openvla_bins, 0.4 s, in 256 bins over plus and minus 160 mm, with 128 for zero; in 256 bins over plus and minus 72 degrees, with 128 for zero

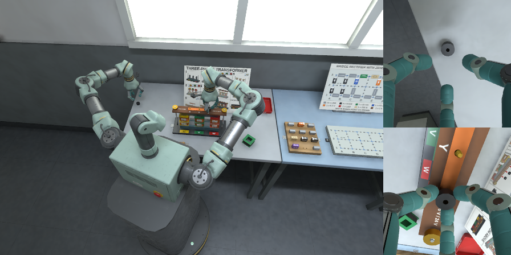R 100 -116 1284, 3 59 81, 36 -76 54, 22, tips 0 -20 147, 15 9 147, -16 10 147. L -387 -219 1521, 4 59 81, 99 -15 6, 43, tips 0 29 147, 25 -15 147, -26 -15 146. Base. Camera 1175, -3 -59 -81

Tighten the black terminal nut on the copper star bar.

129 128 128 131 181 201 6 128 137 123 117 122 121 138 121 121 128 128 128 128 128 128 76 128 128 128 128 128 128 128 128 128 128 128 128
